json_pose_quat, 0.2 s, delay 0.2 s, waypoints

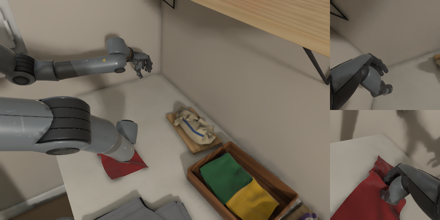R 465 92 15, 0 2 -100, -19 98 2, 17, tips 18 34 121, 25 66 123, 6 69 123, -14 67 121. L 690 370 184, 18 10 -98, -83 -51 -21, 36, tips 17 -20 124, 26 -73 125, 6 -74 124, -15 -74 121. Camera 405 -538 740, 31 70 -64, 92 -38 3
{"right": {"position": [0.465, 0.092, 0.015], "rotation": [0.001, -0.094, 0.995, 0.010], "gripper": 0.017, "thumb": [0.018, 0.034, 0.121], "index": [0.025, 0.066, 0.123], "middle": [0.006, 0.069, 0.123], "ring": [-0.014, 0.067, 0.121]}, "left": {"position": [0.690, 0.370, 0.184], "rotation": [0.090, -0.868, 0.484, -0.054], "gripper": 0.036, "thumb": [0.017, -0.020, 0.124], "index": [0.026, -0.073, 0.125], "middle": [0.006, -0.074, 0.124], "ring": [-0.015, -0.074, 0.121]}}

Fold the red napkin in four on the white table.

{"right": {"position": [0.466, 0.091, 0.012], "rotation": [0.003, -0.090, 0.996, 0.005], "gripper": 0.005, "thumb": [0.018, 0.040, 0.120], "index": [0.025, 0.059, 0.122], "middle": [0.006, 0.064, 0.123], "ring": [-0.014, 0.063, 0.121]}, "left": {"position": [0.691, 0.370, 0.184], "thumb": [0.017, -0.021, 0.124], "middle": [0.006, -0.073, 0.124]}}
